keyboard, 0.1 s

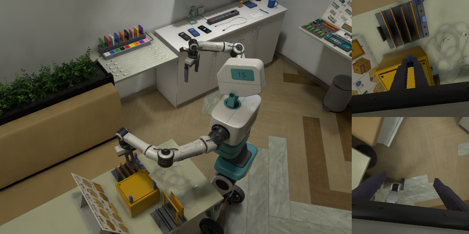R 137 1514 1860, 0 100 0, 55 0 84, 128. L -245 1682 1209, 12 99 -5, 89 -8 45, 15. Base. Camera 1906, 1 72 69, 100 -2 0

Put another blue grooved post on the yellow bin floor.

L> a13 r4 s21 q2 j2 x15
